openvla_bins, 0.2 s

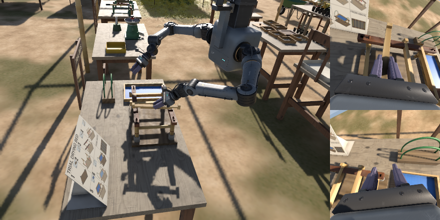R -234 -288 1737, -68 73 10, -44 -51 74, 42. L -58 -29 1454, -80 42 42, 0 -71 70, 19. Base. Camera 1079, 6 -81 -58

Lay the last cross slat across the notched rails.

128 128 128 128 128 128 114 120 127 147 130 110 120 0 128 128 128
